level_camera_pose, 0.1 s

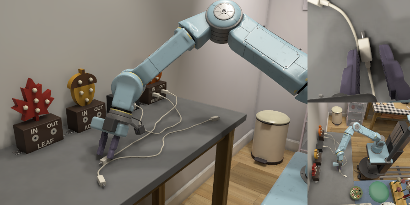R -120 396 696, -27 87 -42, -85 0 53, 25. Camera 1222, 0 34 94, 100 0 0
R470599424473587458415500553025

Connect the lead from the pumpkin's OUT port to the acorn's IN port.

R469601423473587458415499553025
